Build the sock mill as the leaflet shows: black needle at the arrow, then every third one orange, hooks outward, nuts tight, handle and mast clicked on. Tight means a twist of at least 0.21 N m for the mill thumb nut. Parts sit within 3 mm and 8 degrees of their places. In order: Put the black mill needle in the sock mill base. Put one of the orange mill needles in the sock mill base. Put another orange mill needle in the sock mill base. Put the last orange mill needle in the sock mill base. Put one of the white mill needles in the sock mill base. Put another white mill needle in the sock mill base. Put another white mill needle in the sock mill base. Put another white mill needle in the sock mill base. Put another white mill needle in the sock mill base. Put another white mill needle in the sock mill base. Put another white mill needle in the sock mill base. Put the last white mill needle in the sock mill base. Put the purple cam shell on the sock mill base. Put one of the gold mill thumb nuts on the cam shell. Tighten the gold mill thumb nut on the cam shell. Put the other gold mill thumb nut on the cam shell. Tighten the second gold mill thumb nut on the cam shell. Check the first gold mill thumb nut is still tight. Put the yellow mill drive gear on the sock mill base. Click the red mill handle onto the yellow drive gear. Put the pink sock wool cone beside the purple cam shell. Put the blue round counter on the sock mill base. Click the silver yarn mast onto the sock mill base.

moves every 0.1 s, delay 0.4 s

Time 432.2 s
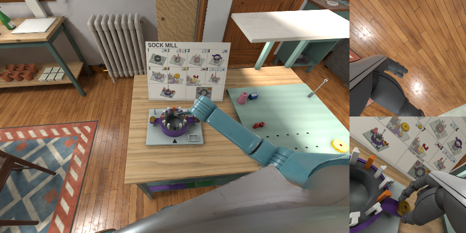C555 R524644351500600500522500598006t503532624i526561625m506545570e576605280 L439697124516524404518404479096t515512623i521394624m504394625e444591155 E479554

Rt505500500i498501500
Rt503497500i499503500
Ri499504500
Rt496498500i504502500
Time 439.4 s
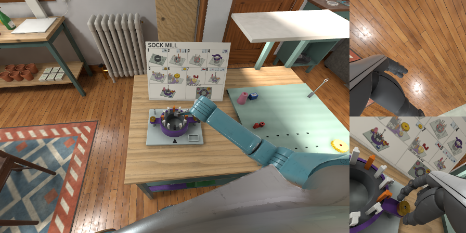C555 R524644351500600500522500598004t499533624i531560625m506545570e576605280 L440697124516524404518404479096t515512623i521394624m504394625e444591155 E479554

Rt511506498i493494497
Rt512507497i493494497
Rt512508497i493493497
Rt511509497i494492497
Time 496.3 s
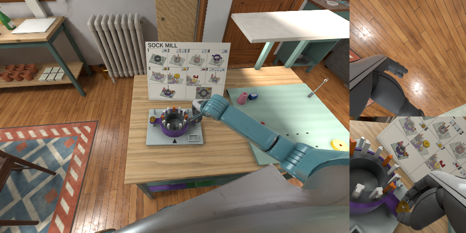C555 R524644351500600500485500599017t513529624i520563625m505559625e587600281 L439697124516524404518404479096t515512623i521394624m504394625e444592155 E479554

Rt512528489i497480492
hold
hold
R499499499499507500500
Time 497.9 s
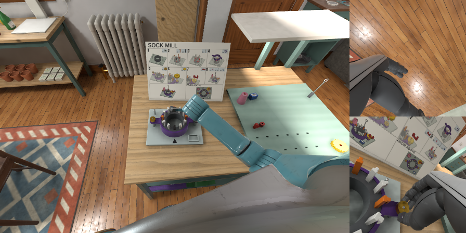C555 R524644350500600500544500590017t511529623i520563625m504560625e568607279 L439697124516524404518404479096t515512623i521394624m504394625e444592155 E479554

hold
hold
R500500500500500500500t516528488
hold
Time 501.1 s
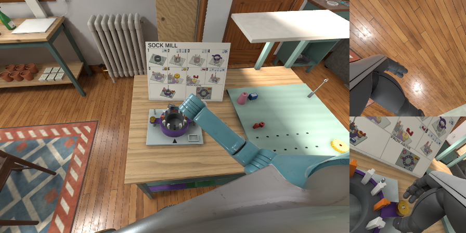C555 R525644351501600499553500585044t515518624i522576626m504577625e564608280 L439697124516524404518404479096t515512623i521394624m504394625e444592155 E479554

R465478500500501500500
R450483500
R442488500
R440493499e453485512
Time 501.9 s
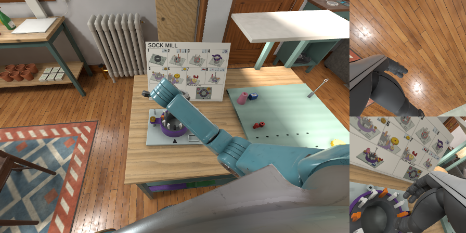C555 R500629350500600499555500583044t515518624i522576626m504577625e545604287 L440697124516524404518404479096t515512623i521394624m504394625e444592155 E479554

R476518500e487487507
R490519500e497495504
R498513500e502499502
Re503500501
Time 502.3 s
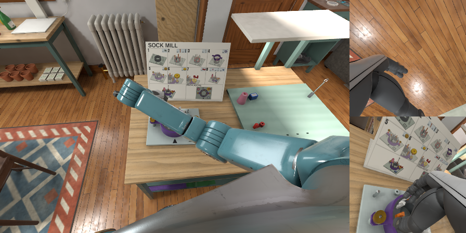C555 R477630350500600500556500583044t515518624i522576626m504577625e529594295 L440697124516524404518404479096t515512623i521394624m504394625e444592155 E479554

hold
hold
hold
hold
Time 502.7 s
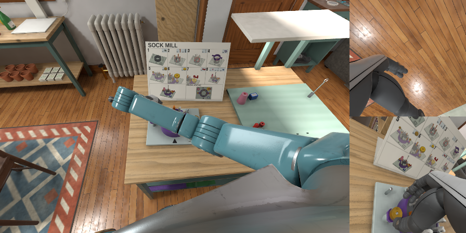C555 R473636350500600499556501583044t515518624i522576626m504577625e525590297 L439697124516524404518404479096t515512623i521394624m504394625e444591155 E479554

R502496498501499500500
R503494496501498499500e507501503
R502500496e506500504
R501507498e503499503
R500507500
hold
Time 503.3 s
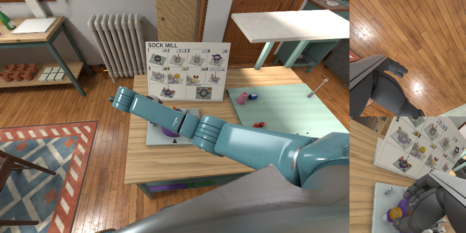C555 R473636350499600500556500583044t515518624i522576626m504577625e526591297 L439697124516524404518404479096t515512623i521394624m504394625e444592155 E479554

hold
hold
hold
hold
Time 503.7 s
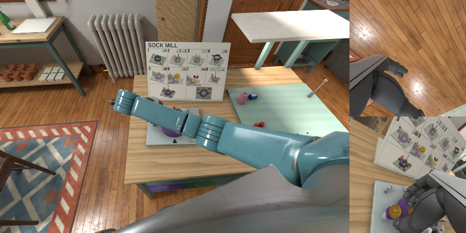C555 R474637349500600500555500584044t515518624i522576626m504577625e527590298 L439697124516524404518404479096t515512623i521394624m504394625e444591155 E479554

hold
R499500500
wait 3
R500500499500492500500
R500500499500484500500
R501501500500482500500
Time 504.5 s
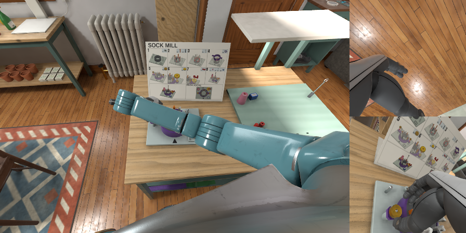C555 R473637349500600500555500584044t515518624i522576626m504577625e527590298 L439697124516524404518404479096t515512623i521394624m504394625e444592155 E479554

R500502501500482500500
R500502500500482500500
R500502500500482500500
R500502500499482500500
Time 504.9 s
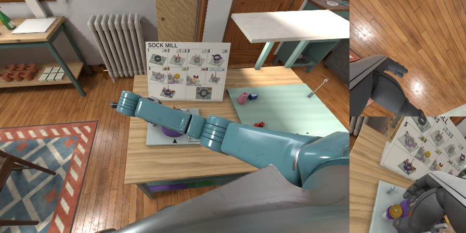C555 R473637349500600501542499591044t515518624i522576626m504577625e531592299 L440697124516524404518404479096t515512623i521394624m504394625e444592155 E479554

R500503501499482500500
R500504501500482500500
R500504500500482501500e519498506
R500504500500482501500
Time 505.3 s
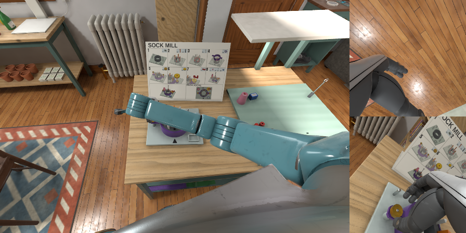C555 R473638349500600501516499599044t515518624i522576626m504577625e538593300 L440697124516524404518404479096t515512623i521394624m504394625e444592155 E479554

R500504500500482500500
R500505500500482500500
R500505501500482500500
R500505501499482500500
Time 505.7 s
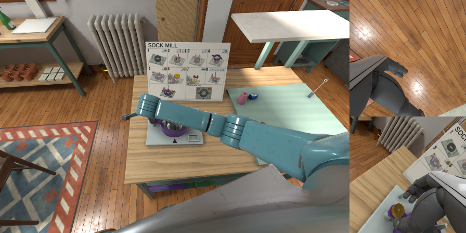C555 R473639349500600500488500599044t515518624i522576626m504577625e546594302 L439697124516524404518404479096t515512623i521394624m504394625e444592155 E479554

R500505500499482500500
R501506501500482501500
R500506501500483501500
R500504500500490500500
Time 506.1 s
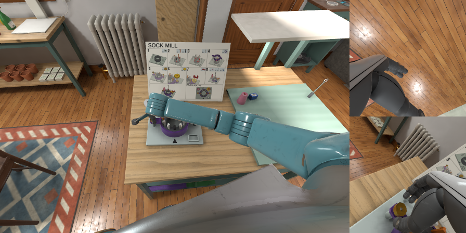C555 R473642349500600500462500593044t515518624i522576626m504577625e552593304 L439698124516524404518404479096t515512623i521394624m504394625e444592155 E479554

hold
R500500500
hold
hold
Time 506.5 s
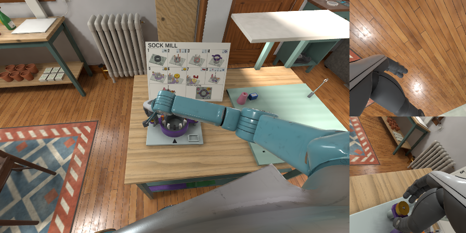C555 R473644349500600500440500580044t515518624i522576626m504577625e557591306 L439697124516524404518404479096t515512623i521394624m504394625e444592155 E479554

R500501500
hold
R500500500499499500500
hold
R501500501500500500500
hold
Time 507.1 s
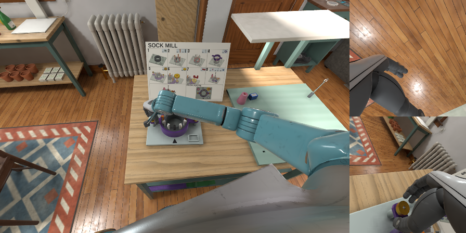C555 R473644349500600500440500580044t515518624i522576626m504577625e557591306 L439697124516524404518404479096t515512623i521394624m504394625e444592155 E479554

Rt500502500i499497499m500498500
Rt500504500i499494499m500496500
Rt500504500i500495500m500496500
Rt500504500i500496500m500496500
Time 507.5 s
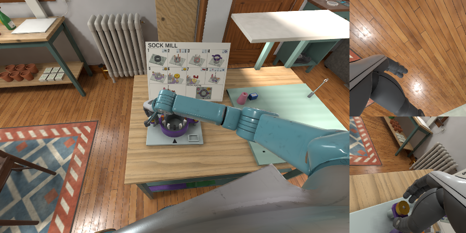C555 R473644349500600500439500579044t515518624i522576626m504577625e557590306 L439697124516524404518404479096t515512623i521394624m504394625e444592155 E479554

Rt500504500i500497500m500496500
Ri500496500m500496500
Rt500503500i500496500m500496500
Rt500504500i500496500m500496500
Ri500496500m500496500
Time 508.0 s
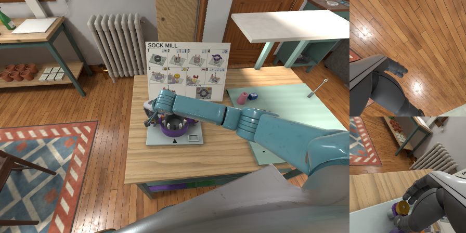C555 R473644349500600500439500579035t515521624i521571625m504572625e558590306 L439697124516524404518404479096t515512623i521394624m504394625e444592155 E479554

Rt500504500i500499500m500496500
Rt500499500i500501500m500496500
Rm500496500
Rm500496500
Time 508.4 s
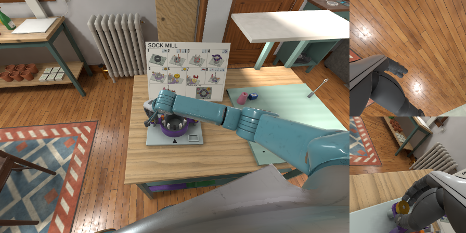C555 R473644349500600500439500579027t515525624i521567625m504568625e558590306 L439697124516524404518404479096t515512623i521394624m504394625e444592155 E479554

Rm500496500
Rt500506499i500497499m500499499
Rt501514497i500492498m500497498
Rt501515496i500491498
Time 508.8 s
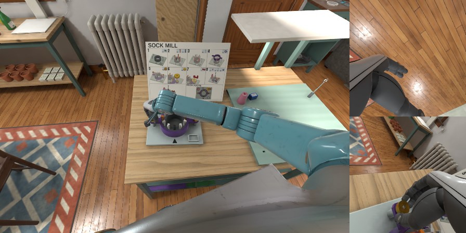C555 R473644349500600500439500579024t515525624i521567625m504563625e557590306 L439697124516524404518404479096t515512623i521394624m504394625e444592155 E479554

Rt501514496m500496498
Rt501516495i499489497m501495498
R499500500t501519494i499487496m501494498
hold
Rt501520494i499487496m500494498
Rt502523492i499485495m500493497
R499500500500504500500t503528490i499482494m500491497
R500500499501511500500t502521493i499487496m501494498
R500500499501515500500t502522493i499486496e492504496
R499500500500516500500t503524492i499484495m501493497
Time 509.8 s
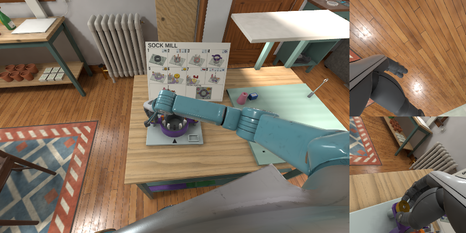C555 R473645349500600500439500579019t515529624i521565625m504561624e557591306 L439697124516524404518404479096t515512623i521394624m504394625e444592155 E479554

R499500500500516500500t505527490i499482494m500491496
R500500500500517500500t507529489i499482493
R500500500500513500500m500490495
Rt510528489
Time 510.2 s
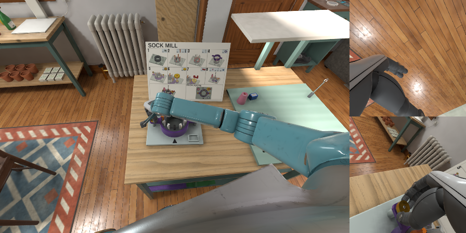C555 R473644349500600500451500587018t514529624i521565625m504561625e556592305 L439697124516524404518404479096t515512623i521394624m504394625e444592155 E479554

R500500500500502499500
hold
hold
R500499500500508500500t512528489m501491496
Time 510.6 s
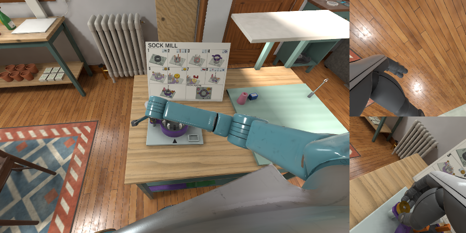C555 R473645349500600500471500596017t510530623i521563625m504561625e551594303 L439698124516524404518404479096t515512623i521394624m504394625e444592155 E479554

R500499500500516500500
R500499500500519500500
R499499500500518500500t513528489
R499499499500512500500
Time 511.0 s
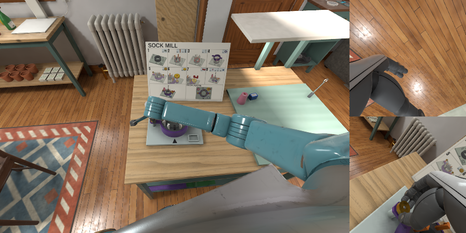C555 R473645349500600500472500596017t510530623i521563625m504560625e550594303 L439698124516524404518404479096t515512623i521394624m504394625e444592155 E479554

Rt516528489m500490496
R499499499
Rt517528489
Rt513522493i498487496m500493497
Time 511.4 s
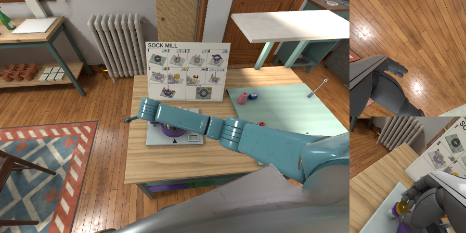C555 R473645349500600500496500600016t508530623i522562624m505561625e544595300 L439698124516524404518404479096t515512623i521394624m504394625e444592155 E479554

Rt505508498i499496498m500498499
Rt500499500i500501500m500501500
Rm501502500
Rt501498500i500501500m501502500
Rt501498500i500502500m500502500
Rt502494500i500506500m500507500
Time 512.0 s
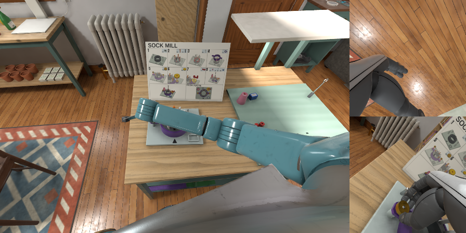C554 R477644352500600500502500600016t509530623i522563625m504560625e545594301 L438697127514524404518404478096t515512623i521394624m504394625e443591158 E479554

Rt505488500i500513500m500512499
Rt505490501i499511501m500513500
Rt504494501i499505500m500508500
Rt503498501m500502501
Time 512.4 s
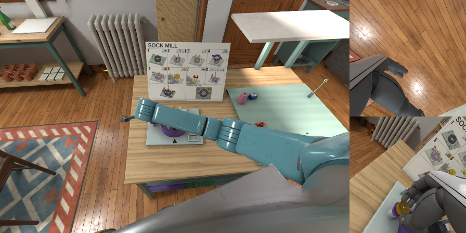C555 R473644349500600500500500600022t508528623i522565625m504564625e543595300 L439698124516524404518404479096t515512623i521394624m504394625e444592155 E479554

Ri500499500
hold
Rt501501500
hold
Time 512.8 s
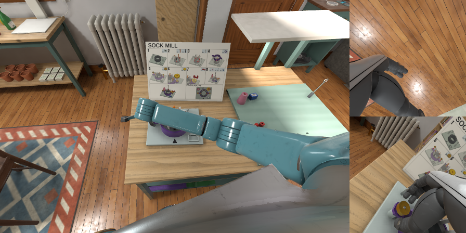C555 R473644349500600500500500600045t513517624i521577625m504577625e543595300 L439698124516524404518404479096t515512623i521394624m504394625e444592155 E479554

hold
R500500500500493500500
R500500500500486500500
R500500501500483500500
R501500501500482500500e518496508
R500499500500482501500
R500500500500483501500
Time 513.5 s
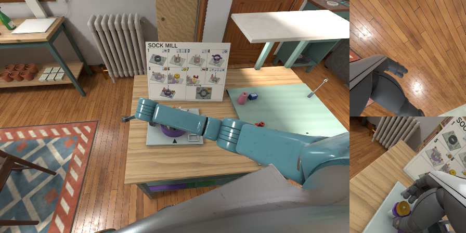C555 R473644349500600500496500600044t515517624i521576625m504576626e544595300 L439698124516524404518404479096t515512623i521394624m504394625e444592155 E479554

R500500501500483500500
R501500501500483500500
R501500500499483500500
R500500500499484501500
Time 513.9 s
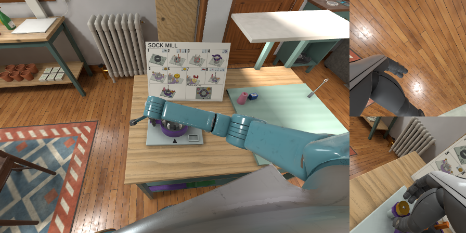C555 R473644349500600500470500596044t515517624i521576625m504576626e551594303 L440697124516524404518404479096t515512623i521394624m504394625e444592155 E479554

R500500501500490501500
R500500501500496500500
R500500500
hold
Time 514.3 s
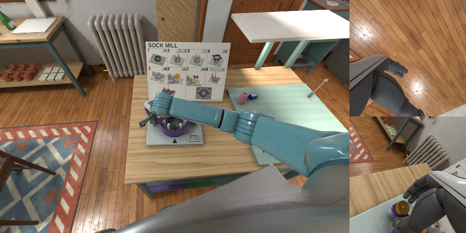C555 R473644349500600500447500585044t515517624i521576625m504576626e556592305 L440697124516524404518404479096t515512623i521394624m504394625e444592155 E479554

hold
hold
R500500499
R499500498
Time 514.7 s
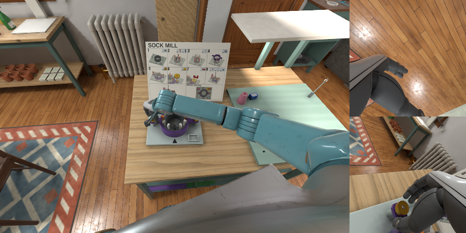C555 R473644350500600500439500580044t515517624i521576625m504576626e558590306 L439697124516524404518404479096t515512623i521394624m504394625e444592155 E479554

hold
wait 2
Rt500505500i500495500m500495500
hold
Rt500505500i500495500m500494500
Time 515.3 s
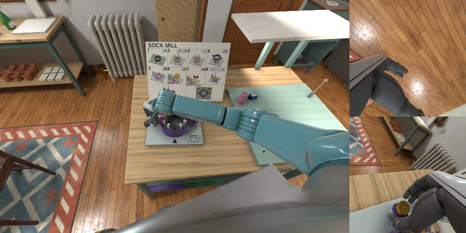C555 R473644349500600500440500580044t515517624i521576625m504576626e557591306 L439697124516524404518404479096t515512623i521394624m504394625e444592155 E479554

Rt500504500i500495500m500494500
Rt500504500i500495500m500494500
Rt500504500i500495500m500494500
Rt500504500i500495500m500494500
Rt500505500i500495500m500494500
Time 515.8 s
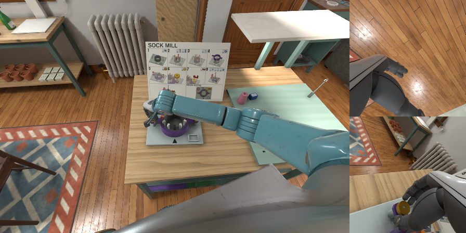C555 R473644349500600500440500580034t515522624i521571625m504570626e558591306 L439697124516524404518404479096t515512623i521394624m504394625e444592155 E479554

Rt500505500i500499500m500499500
Rt500505499i500496499m500497499
Rt501517495i499489496m500494497
Rt502527490i499481493m500489495
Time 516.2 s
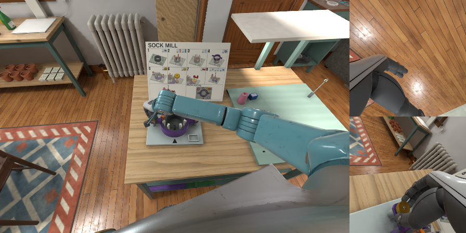C555 R473644349500600500440500580023t516526625i521566626m504564626e557591306 L439697124516524404518404479096t515512623i521394624m504394625e444592155 E479554

Rt503529488i499479492m501488494
Rt502523492i499483495m501490496
Rt501520493i499485495m501491497
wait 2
R500500500500507500500
R500500501500514500500
R501500501500516499500
R501500500500517499500e489503496
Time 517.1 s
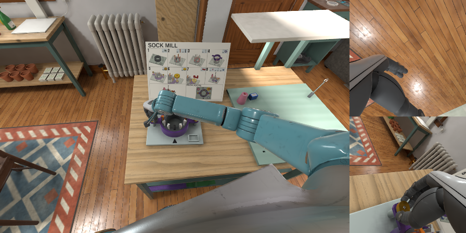C555 R473644349500600500440500580018t516529624i522563625m504562626e558591306 L439697124516524404518404479096t515512623i521394624m504394625e444592155 E479554

R501500501500517500500t505525491i498484494m500491496
R501500501501515500500t507527490i497482494m500489496
R501500500501510500500t508530488i497481492m501489495
Rt509530488i498480492
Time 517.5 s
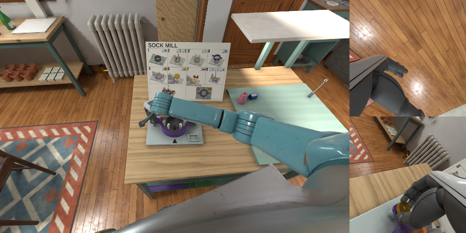C555 R473644349500600500453500588018t513529624i523563625m504562626e555592304 L439697124516524404518404479096t515512623i521394624m504394625e444592155 E479554

hold
Rt510530488
R500500500499501499500
R500500500499506499500
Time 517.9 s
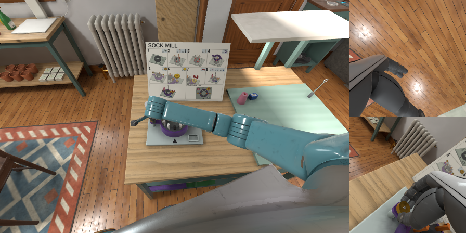C554 R476642352500600501473499596017t511529624i521563625m504561625e553591305 L440695128515524404518404478096t515512623i521394624m504394625e445589159 E479554

R499500500499512500500
R499500500500515500500
R499500500500516500500t512530487
R500500500500516500500
